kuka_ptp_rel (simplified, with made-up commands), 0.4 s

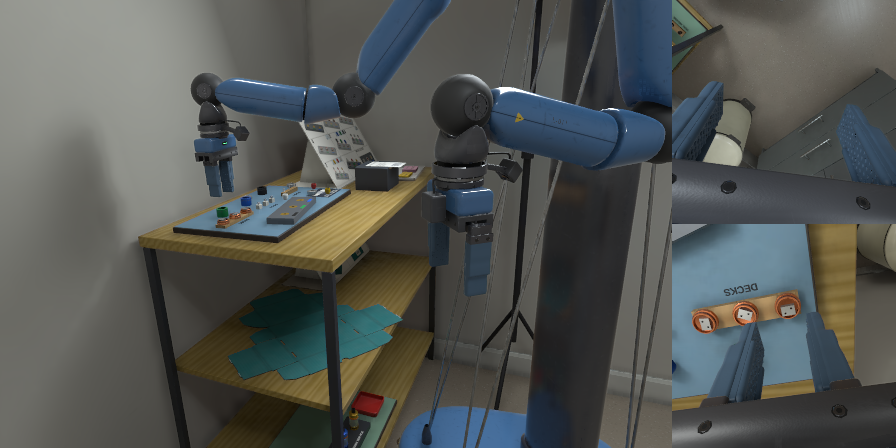R joints 13 31 71 0 -102 24, 599 -335 968, -1 0 -100, 60 80 -1, 37. L joints 0 -23 129 0 -106 0, 288 216 939, 0 0 -100, 0 100 0, 94. Torso joints 795. Base. Camera 578 749 1200, -21 -93 -30, -97 24 -5

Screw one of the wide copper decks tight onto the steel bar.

R: PTP_REL {A1 -0.14, A2 0.65, A3 -1.65, A4 0.00, A5 1.12, A6 -0.44}
